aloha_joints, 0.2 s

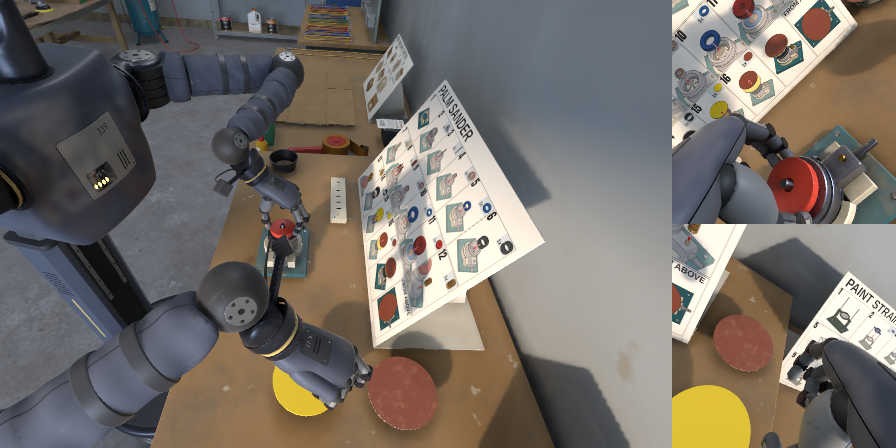R joints 71 50 -62 103 54 -80 48, 601 -239 153, 0 0 -100, 100 0 0, 38, tips 15 11 114, 15 84 115, 6 43 74, -10 40 66, -21 39 59. L joints 87 39 -100 136 44 -91 102, 424 102 85, 0 0 -100, -100 -6 0, 51, tips 15 -10 124, 24 -75 125, 6 -76 125, -10 -42 56, -22 -41 51. Torso joints 684. Base. Camera 624 -430 656, -10 70 -70, 98 20 6
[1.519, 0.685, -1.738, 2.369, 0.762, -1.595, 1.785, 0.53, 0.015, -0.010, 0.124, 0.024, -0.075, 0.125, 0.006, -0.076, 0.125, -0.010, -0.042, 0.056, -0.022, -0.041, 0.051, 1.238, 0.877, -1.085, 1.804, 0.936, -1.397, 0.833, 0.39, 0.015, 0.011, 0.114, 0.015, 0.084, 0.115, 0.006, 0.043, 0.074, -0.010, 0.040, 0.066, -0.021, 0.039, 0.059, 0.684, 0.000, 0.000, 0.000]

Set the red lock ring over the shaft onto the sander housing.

[1.540, 0.787, -1.765, 2.380, 0.748, -1.364, 1.517, 0.38, 0.016, -0.031, 0.121, 0.023, -0.064, 0.123, 0.006, -0.065, 0.122, -0.011, -0.042, 0.056, -0.021, -0.041, 0.051, 1.240, 0.875, -1.086, 1.802, 0.936, -1.398, 0.832, 0.40, 0.015, 0.011, 0.114, 0.015, 0.083, 0.115, 0.006, 0.044, 0.073, -0.010, 0.040, 0.066, -0.021, 0.039, 0.059, 0.684, 0.000, 0.000, 0.000]
